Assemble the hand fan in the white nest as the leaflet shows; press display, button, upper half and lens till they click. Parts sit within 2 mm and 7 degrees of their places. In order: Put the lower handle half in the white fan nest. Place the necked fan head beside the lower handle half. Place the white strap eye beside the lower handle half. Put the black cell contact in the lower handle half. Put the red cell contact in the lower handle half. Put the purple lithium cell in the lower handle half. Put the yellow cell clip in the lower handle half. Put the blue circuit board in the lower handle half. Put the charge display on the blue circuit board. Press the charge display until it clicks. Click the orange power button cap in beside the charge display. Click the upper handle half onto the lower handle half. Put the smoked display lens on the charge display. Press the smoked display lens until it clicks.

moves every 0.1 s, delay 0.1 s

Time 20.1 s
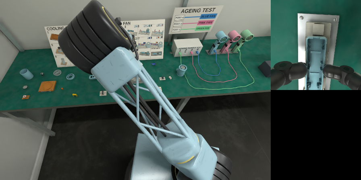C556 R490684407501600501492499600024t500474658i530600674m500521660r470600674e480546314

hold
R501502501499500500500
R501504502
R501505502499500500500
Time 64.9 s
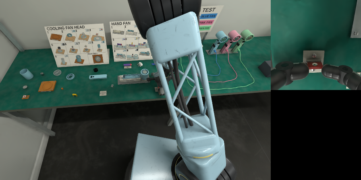C556 R544695384499599515491485598020t500477657i530613666m500519660r470616664e513528321

hold
R500498500i500499501r500498502
R500495500
R501490500e496496492
R501486500501500500500r500499500e497493488
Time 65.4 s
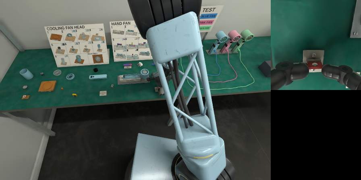C556 R543694384499599515491485598020t500477657i530611668m500519660r470612667e513528320

R500478500503500501500r500501499e503486481
R498471500505500501500r500501499
R494463502507500501500r500499500
R488460505508500501500
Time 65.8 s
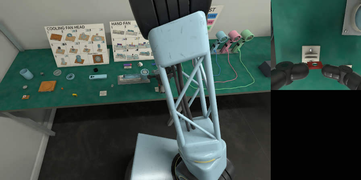C556 R543686385498598519491481598020t500477657i530611668m500519660r470612667e514523313

R478461511508500502500
R469468516507500503500
R460480521504500503500e486500485
R455491524e475509497
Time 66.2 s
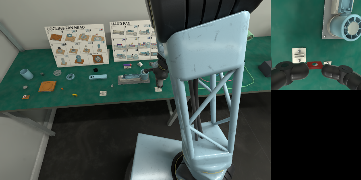C556 R535671389495595529492470595020t500477657i530611668m500519660r470610668e518515299

R453498525500499502500e471514504
R453500525e471515507
R454503525496499501500e463523511
R454508525492499499500e456531516
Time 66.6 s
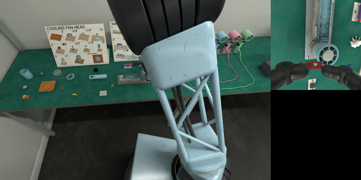C557 R517668399492595530492470595020t500477657i530611668m500519660r470610668e506519299

R462518522489500498500e455538522
R472524517489500497500
R483527511490500497500
R491525506491500497500
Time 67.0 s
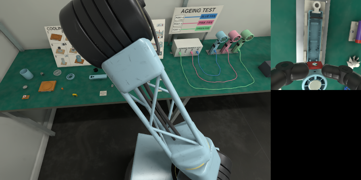C556 R501674407495598517491483598020t500477657i530611668m500519660r470610668e489534307

R497519502494500498500
R500513501
R500508500
R500504500
